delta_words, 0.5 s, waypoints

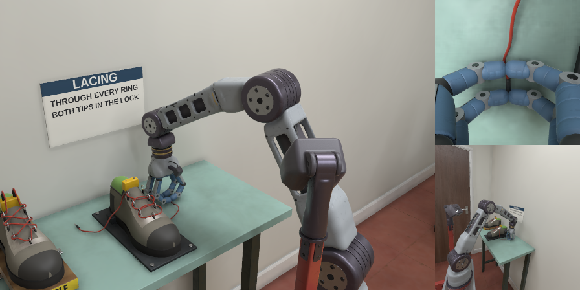R -138 698 1120, 6 100 -5, -76 1 -65, 0, tips 19 -8 130, 18 5 130, -18 8 131, -18 -6 131. Base. Camera 697, 1 41 91, 100 -2 0

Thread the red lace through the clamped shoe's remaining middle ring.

R left 1 down 1 away 1 tipaway 0 open 23t500487501i500516501m500509500r500489500 B500500500
